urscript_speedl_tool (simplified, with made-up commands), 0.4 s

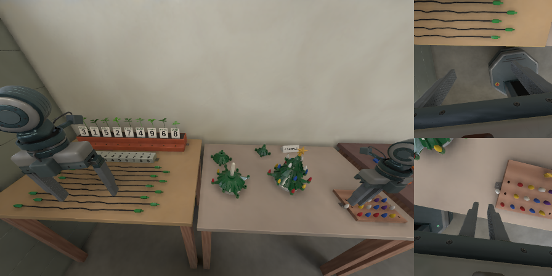R 591 522 303, -1 100 0, 100 1 2, 22. L -343 360 236, 0 100 0, 99 0 12, 128. Base. Camera 1374, 0 58 82, 100 0 0

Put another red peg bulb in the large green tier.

right: speedl(in_tool([-0.016, 0.111, 0.139, 0.01, -0.01, 0.10]), a=5)
right: rq_move(212)
left: speedl(in_tool([0.000, 0.001, 0.000, 0.00, 0.00, 0.00]), a=5)
left: rq_move(0)
set_base([0.000, 0.000, 0.000])
